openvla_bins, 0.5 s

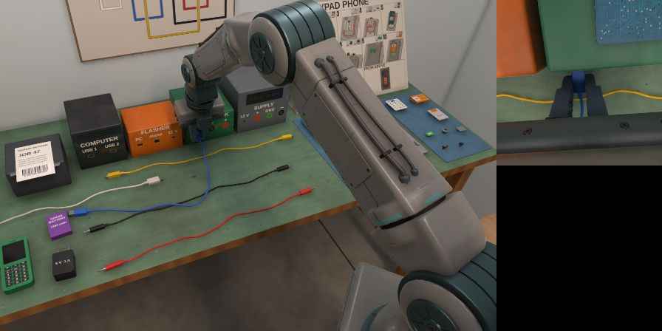R -129 -77 1054, -14 57 81, 91 -25 33, 14. Base. Camera 718, 5 -73 -68

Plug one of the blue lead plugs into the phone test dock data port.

123 122 134 129 127 127 0 128 128 128
